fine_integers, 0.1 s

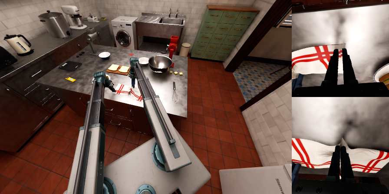R 676 -263 19, -22 25 -94, -74 -67 0, 2. L 717 -82 16, 17 -23 -96, 71 71 -4, 9. Camera 26 -38 699, 54 -31 -78, -49 -87 0
67582,-26271,1905,-27137,11985,4645,241,71659,-8158,1569,10950,26651,-2156,892

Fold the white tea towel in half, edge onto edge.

67656,-26267,1853,-27142,11988,4655,436,72016,-7878,1445,10954,26647,-2087,597
